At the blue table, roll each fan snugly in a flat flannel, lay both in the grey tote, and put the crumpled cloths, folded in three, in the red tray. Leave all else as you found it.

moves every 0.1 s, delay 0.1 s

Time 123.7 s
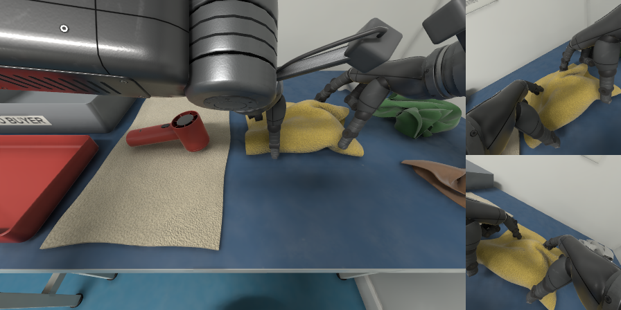C548 R549549318472595511492487599096t515487623i523601625m506606625r490540566l479539560e626528244 L522553316529595510487514402096t515512623i523394624m506394625r490460566l479461560e427502270 E500520

R498501506 L499501504500501500500
R499502505i500496501 L499502503
R499505504i500497501 L499502502
R499505503i500497501 L499503502
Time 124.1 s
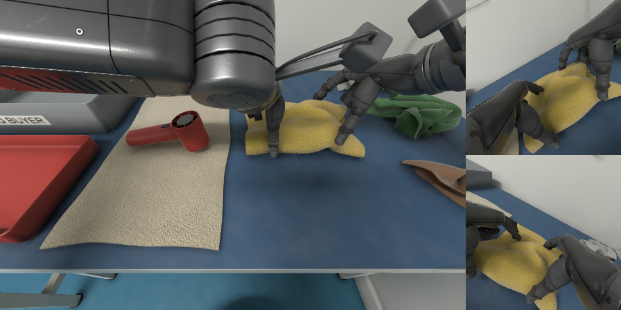C548 R549549321472596508492489599096t515487623i523597626m506606625r490540566l479539560e625528246 L522554318529595509486513402096t515512623i523394624m506394625r490460566l479461560e427503271 E500520

R499507502 L499503502
R498507502 L499504501
R498507501 L499503500
R499503500 L499502500
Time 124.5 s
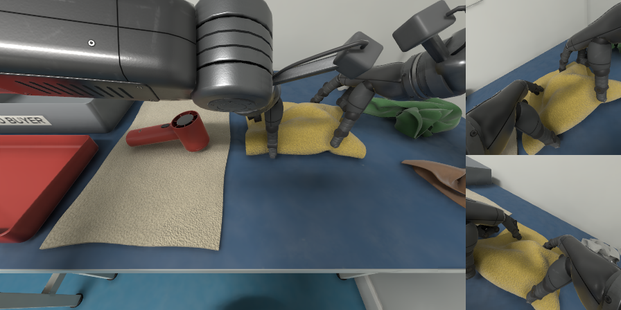C548 R548553322472596508492489599096t515487623i523596627m506606625r490540566l479539560e625529246 L522556319529595509486513402096t515512623i523394624m506394625r490460566l479461560e427504272 E500520

R499501499i501500500
Ri500501500
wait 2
Ri500500499
Rt500503501i500498500m500496500 Lt500492501i500503501m500503500
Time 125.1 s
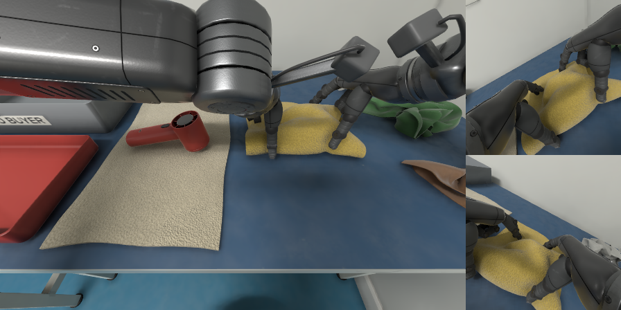C548 R548554322472596508492489599096t515487623i523597627m506606625r490540566l479539560e625529247 L522556319529595509486513402096t515512623i523394624m506394625r490460566l479461560e427504272 E500520

R500498499499500499500t500509501i501495499m500491500 L500499498500499501500t500486501i500509501m500509500
R500497500498500499500t500511501i501491499m500488500 L500499497t500484501i500511501m500512500
R499496500497500500500t500512500i500492499m500488500 L500500496501499501500t500487500i500512500m500512500
R498496499497500500500t500512500i500490500m500488500 Lt500486500i500511500m500512500
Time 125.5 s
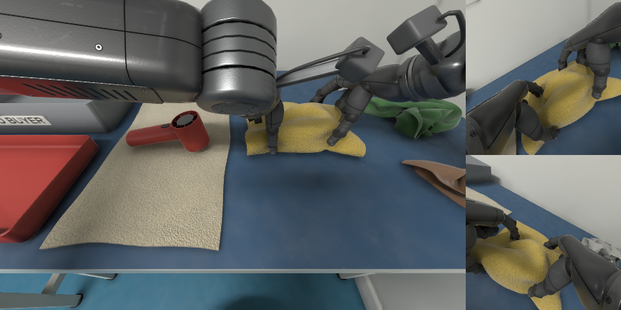C548 R549553322473596507492491599081t515497624i524590626m506596625r490540566l479539560e625529247 L522556318528596509487513402078t515498624i523405626m506404625r490460566l479461560e428504272 E500520

R498496499497500500500t500513500i500488500m500488500 Lt500485500i500511500m500512500
Rt500514500i500488500m500488500 L499499499t500484500i500511500m500512500
R499498499498500500500t500502500i500493500m500488500 Lt500488500i500511500m500512500
R499498499498500500500t500506501i500499500m500499500 Lt500491500i500512500m500512500
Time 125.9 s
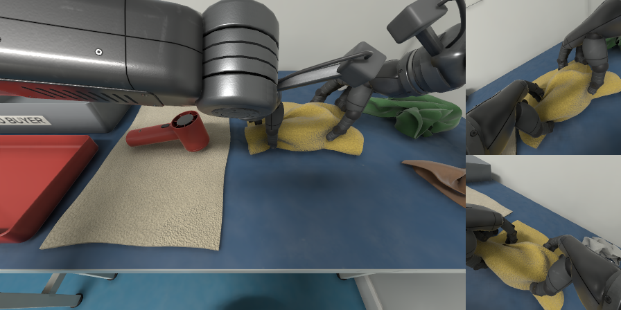C548 R548553322473596503492494600067t515503624i524583626m506586626r490540566l479539560e624528248 L522557318527596510487514402047t515481624i523418626m506419625r490460566l479461560e428504272 E500520

Rt500514500i499496499m500496499r500500498l500500498 Lt500492500i500512500m500512500
Rt501523499i499493499m500494498r500500497l501500497 Lt500491500i500513500m500512500
Rt501523499i499491499m500491498 Lt500495499i500504499m500502499
Rr500500497l501501497 Lt500485497i499509498m500507498r500500497l500499498
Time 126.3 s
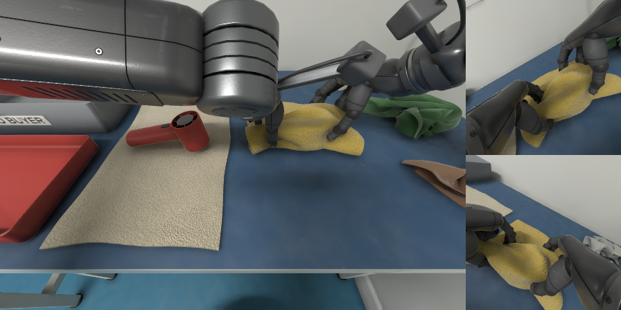C548 R548553322472596501492496600066t514503624i524583625m507586625r490540564l479539557e623528249 L522556318527596510488514402038t516480626i524425627m506429627r490460566l479461560e428504272 E500520

Rr500500497 Lt501477494i499513497m500511496l501500497
Rl501500498 L499499498500501500500t501477494i499514497r500500497l501499497
Rr500500497l500500498 Lr500500497l501499497
Rl500500498 Lr500500497
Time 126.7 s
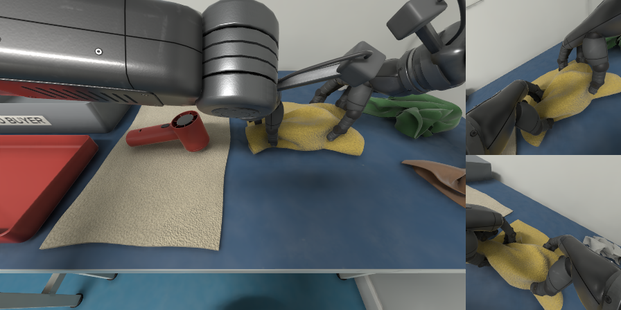C548 R548553322472596501492496600066t514503624i524583625m507585625r490540561l479540555e623528249 L522557318527596510487514402036t517478625i524425626m507430626r490460563l479460557e428504272 E500520

Rr500501497l500500498 Lr500500497l500500498
Rr500501497l500501498 Lr500500497l500500498
Ll500500498
Rr500501498 Lr500499497l500499498
